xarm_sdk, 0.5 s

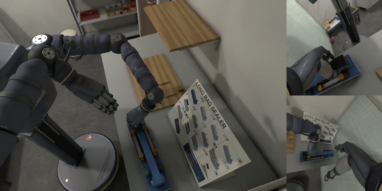R 440 29 438, 0 0 -100, 100 0 0, 96, tips 15 -12 123, 21 106 124, 4 106 125, -13 107 122, -28 104 102. L 509 126 144, 0 1 -100, 80 61 0, 22, tips 15 -21 124, 15 -71 125, 7 -45 63, -10 -43 56, -22 -41 51. Camera 728 -245 931, -24 55 -80, 95 30 -8
right.set_servo_cartesian([440.4, 28.9, 438.4, -180.0, 0.0, 90.0])
right.set_gripper_position(850)
right.move_thumb(14.9, -12.0, 123.1)
right.move_index(21.1, 105.6, 124.2)
right.move_middle(3.9, 106.3, 125.3)
right.move_ring(-12.5, 106.7, 121.6)
right.move_little(-28.1, 104.4, 102.2)
left.set_servo_cartesian([508.6, 126.2, 144.0, 180.0, -0.5, 127.2])
left.set_gripper_position(193)
left.move_thumb(15.2, -21.2, 124.1)
left.move_index(15.3, -71.1, 124.9)
left.move_middle(6.7, -44.8, 63.0)
left.move_ring(-9.9, -42.7, 56.0)
left.move_little(-21.7, -41.3, 50.9)

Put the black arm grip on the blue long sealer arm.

right.set_servo_cartesian([440.0, 28.9, 438.6, -180.0, 0.0, 90.0])
left.set_servo_cartesian([508.9, 126.5, 137.0, 180.0, -0.4, 127.3])
left.set_gripper_position(60)
left.move_thumb(16.0, -33.6, 121.5)
left.move_index(17.1, -58.5, 122.1)
left.move_middle(6.7, -44.3, 63.4)
left.move_ring(-10.0, -43.0, 55.9)
left.move_little(-21.3, -41.3, 50.8)
